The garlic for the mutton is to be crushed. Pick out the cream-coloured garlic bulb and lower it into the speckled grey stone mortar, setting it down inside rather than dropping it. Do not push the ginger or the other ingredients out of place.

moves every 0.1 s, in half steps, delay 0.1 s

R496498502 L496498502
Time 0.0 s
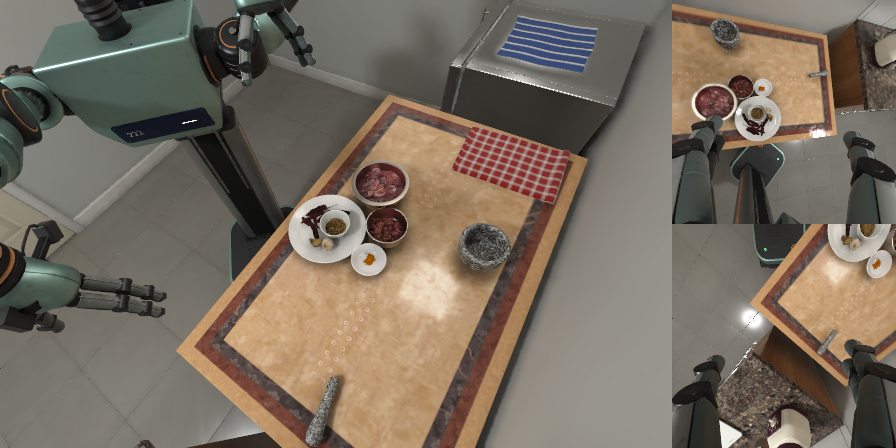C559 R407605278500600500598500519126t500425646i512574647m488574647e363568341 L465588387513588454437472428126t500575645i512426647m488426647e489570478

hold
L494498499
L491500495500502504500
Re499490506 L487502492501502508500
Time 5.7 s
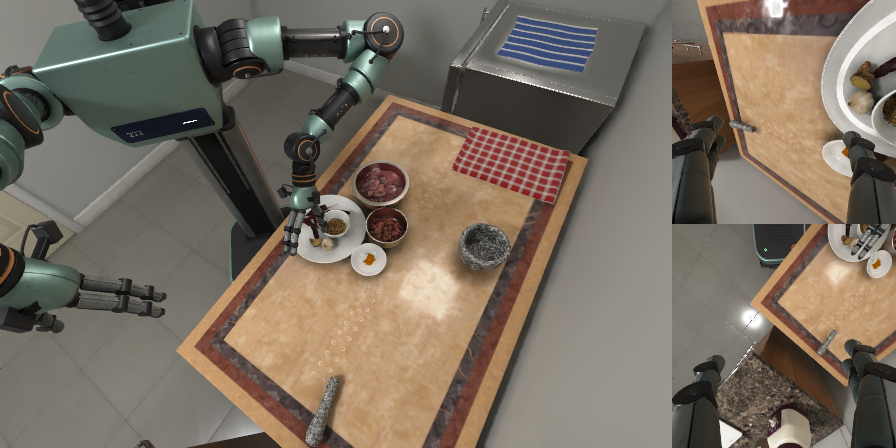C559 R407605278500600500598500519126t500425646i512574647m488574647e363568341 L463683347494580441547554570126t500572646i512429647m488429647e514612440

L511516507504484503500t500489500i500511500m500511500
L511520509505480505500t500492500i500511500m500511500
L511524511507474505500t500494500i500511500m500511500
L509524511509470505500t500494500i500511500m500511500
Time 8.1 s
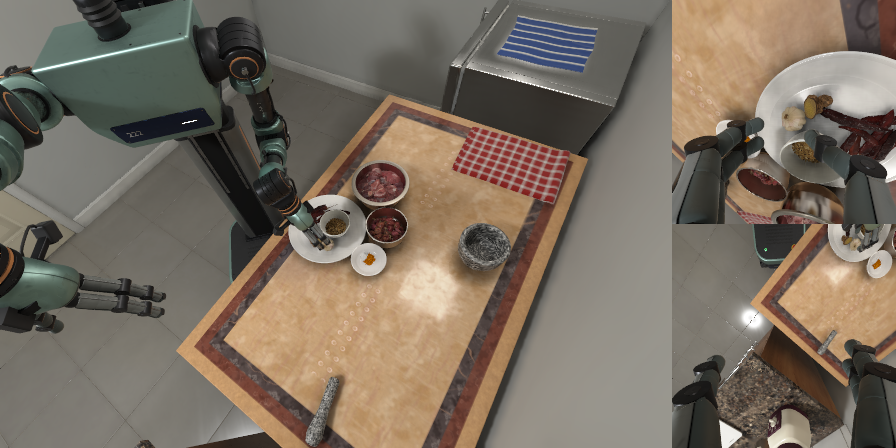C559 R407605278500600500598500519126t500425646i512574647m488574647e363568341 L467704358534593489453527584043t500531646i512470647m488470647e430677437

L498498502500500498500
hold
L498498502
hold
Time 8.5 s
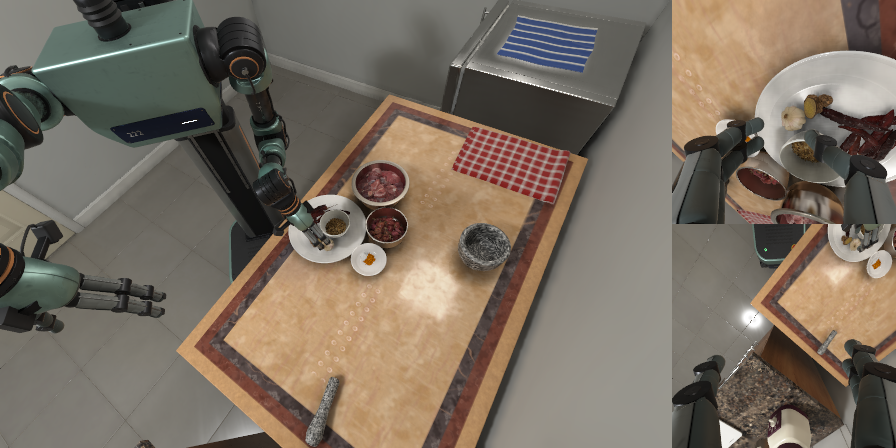C559 R407604278500600500598500519126t500425646i512574647m488574647e363568341 L467704358535593489453527584043t500531646i512470647m488470647e429677437

hold
hold
L498496502
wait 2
L498498502
hold
L500504502
L502516502
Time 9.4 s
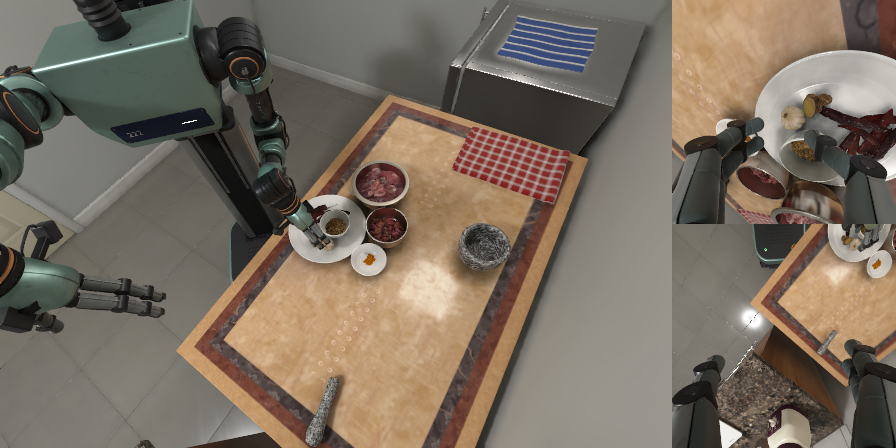C559 R407605278500600500598500519126t500425646i512574647m488574647e363568341 L467703359535593489453527584043t500531646i512470647m488470647e429677437

L502526504
L505532507498500502500
L505532507
L505528507
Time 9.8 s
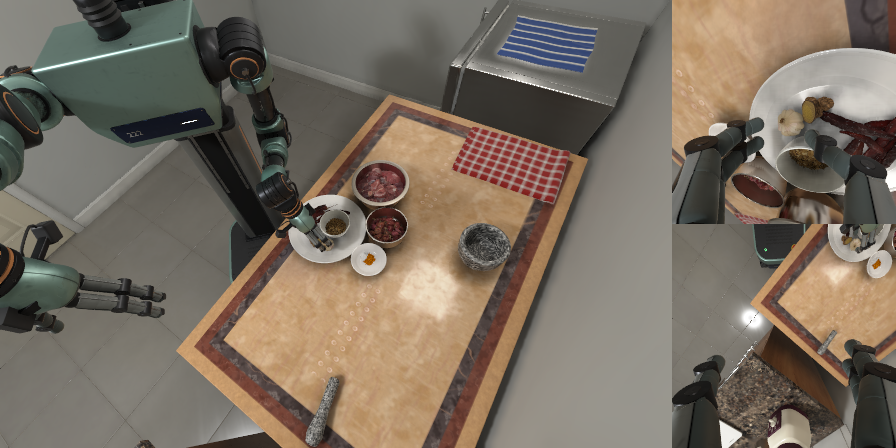C559 R407605278500600500598500519126t500425646i512574647m488574647e363568341 L467709359534593489453527584043t500531646i512470647m488470647e432677440

L503524508
L503520508
L503516506
L501510506
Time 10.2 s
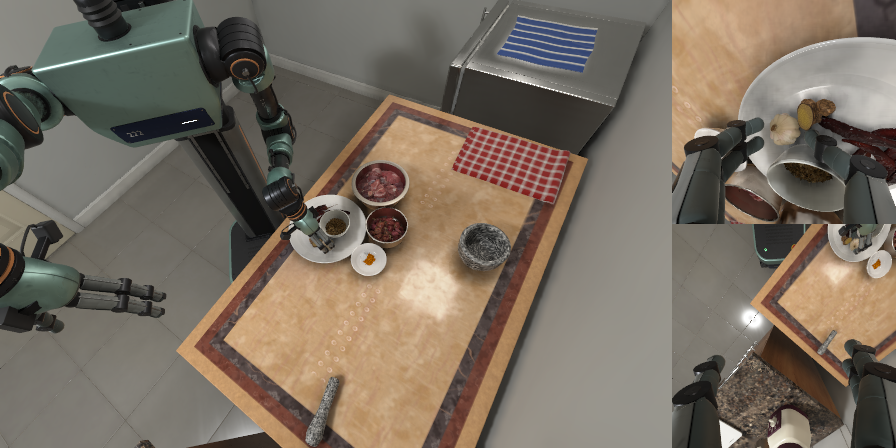C559 R407605278500600500598500519126t500425646i512574647m488574647e363568341 L469714360534593489453527584043t500531646i512470647m488470647e435676444

L500504504
hold
hold
L498498500t500496500i500505500m500505500
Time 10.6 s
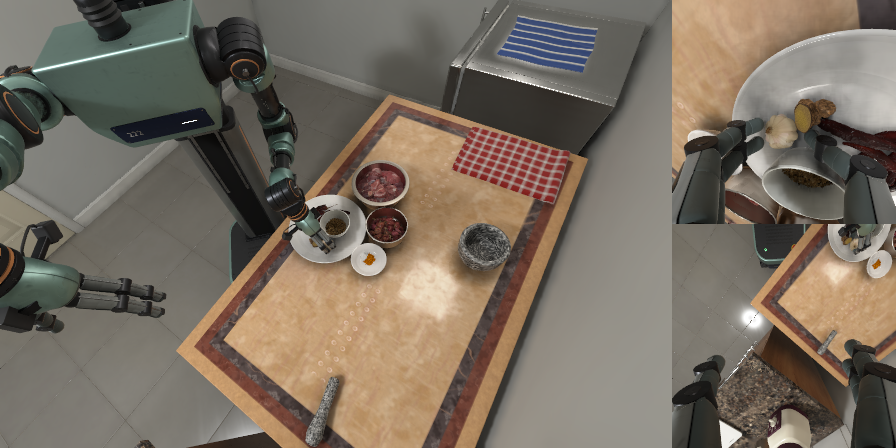C559 R407605278500600500598500519126t500425646i512574647m488574647e363568341 L469716361534593489453527584043t500531646i512470647m488470647e436676445

Lt500495500
Lt500495500i500505500m500505500
Lt500495500i500506500m500506500
Lt500495500i500505500
Lt500495500i500506500m500501500
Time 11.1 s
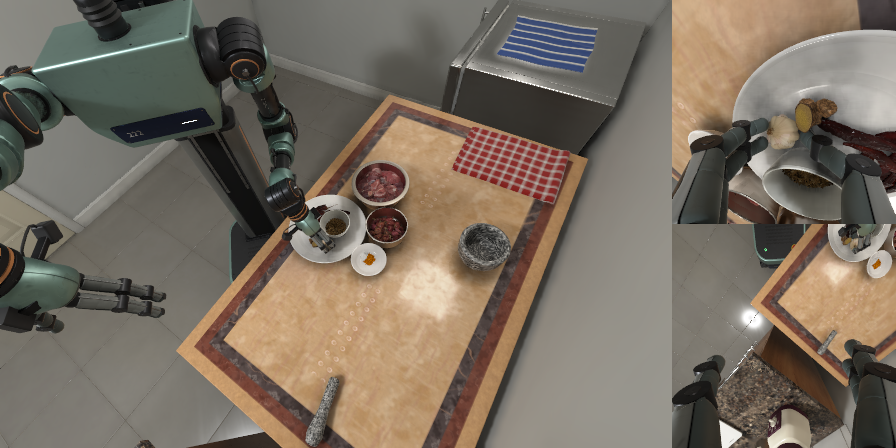C559 R407605278500600500598500519126t500425646i512574647m488574647e363568341 L469716361534593489453527584032t500525646i512476647m488476647e435676445

Lt500499499i500501499m500502499
Lt500490496i500508497m500509497
Lt500482493i500514495m500516495
Lt500476490i500519493m500519493
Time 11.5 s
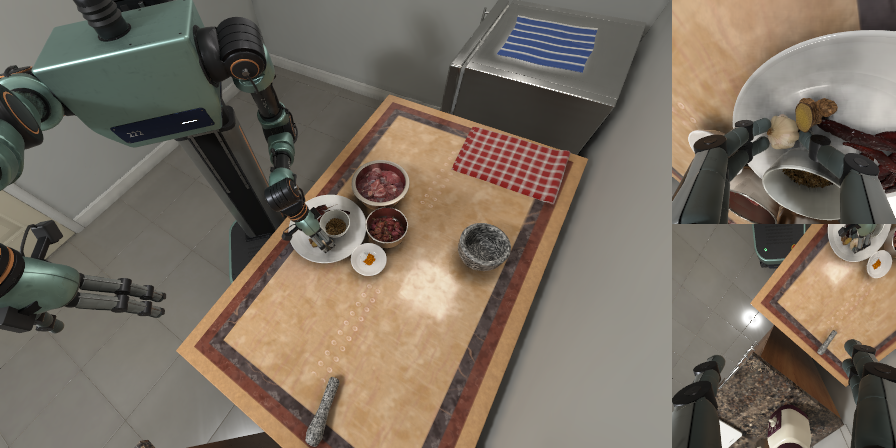C559 R407605278500600500598500519126t500425646i512574647m488574647e363568341 L469716361534593489453527584029t500524645i512478647m488477647e435676445

Lt500478491m500518494
Li500519493
hold
hold
L496488498
